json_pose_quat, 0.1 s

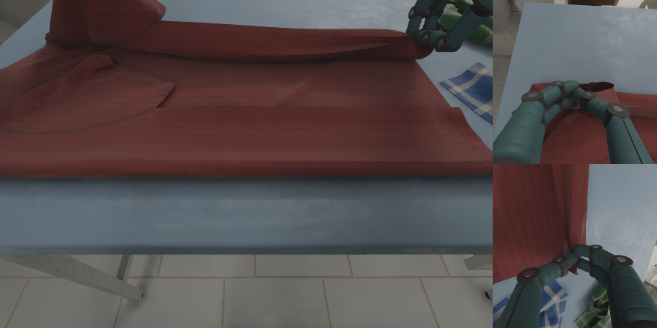R 534 -253 862, 48 1 -88, 88 -1 48, 0, tips 0 -5 142, 12 8 144, -12 9 145. L 574 230 960, 60 0 -80, -1 -100 -1, 0, tips 0 4 144, 12 -3 145, -12 -6 146. Base. Head 0 54. Camera 181 0 1034, 58 0 -81, 0 -100 0
{"right": {"position": [0.534, -0.253, 0.862], "rotation": [0.172, 0.687, 0.683, 0.178], "gripper": 0.000, "thumb": [0.000, -0.005, 0.142], "index": [0.012, 0.008, 0.144], "middle": [-0.012, 0.009, 0.145]}, "left": {"position": [0.574, 0.230, 0.960], "rotation": [0.002, -0.949, 0.004, -0.316], "gripper": 0.000, "thumb": [0.000, 0.004, 0.144], "index": [0.012, -0.003, 0.145], "middle": [-0.012, -0.006, 0.146]}, "base": [0.000, 0.000, 0.000], "head": [-0.002, 0.949]}

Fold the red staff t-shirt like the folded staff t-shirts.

{"right": {"position": [0.533, -0.253, 0.862], "rotation": [0.181, 0.685, 0.681, 0.187], "thumb": [0.000, 0.010, 0.133], "index": [0.012, -0.005, 0.138], "middle": [-0.012, -0.006, 0.138]}, "left": {"position": [0.565, 0.230, 0.958], "rotation": [0.002, -0.946, 0.004, -0.324], "thumb": [0.000, -0.002, 0.140], "index": [0.012, 0.001, 0.143], "middle": [-0.012, 0.002, 0.142]}}
